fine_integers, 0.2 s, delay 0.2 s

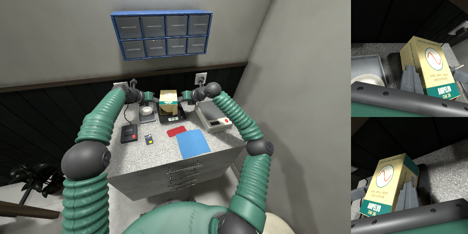R 688 -188 863, 66 40 -63, 17 -90 -40, 0. L 715 -55 864, 46 -63 -63, -51 -77 39, 0. Base. Head -14 45. Camera 113 -22 1318, 68 -17 -71, -24 -97 0
68800,-18791,86322,-24959,-116,-10196,0,71484,-5537,86398,23616,-4975,8554,0,0,0,0,-2424,7864

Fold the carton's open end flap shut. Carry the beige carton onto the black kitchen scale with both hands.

68783,-18420,86117,-24878,-188,-10212,47,71281,-6024,86180,23533,-5022,8500,19,9,-3,0,-2419,7866
